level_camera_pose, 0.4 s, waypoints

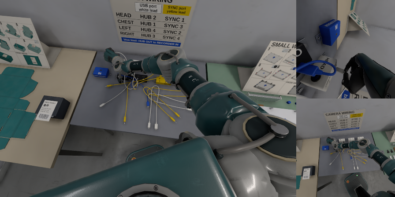R -218 645 609, 10 46 88, -98 -8 16, 0, tips 16 37 106, 19 53 108, 7 43 65, -10 41 58, -21 40 53. Base. Head -18 65. Camera 741, 0 91 41, 100 0 0
R445661402510546588402492516000t500500500i500500500m500500500r500500500l500500500 B500500500 E500500

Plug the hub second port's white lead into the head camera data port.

R446665402510547588402493516000t503509495i502490494m500501498r500501497l500501499
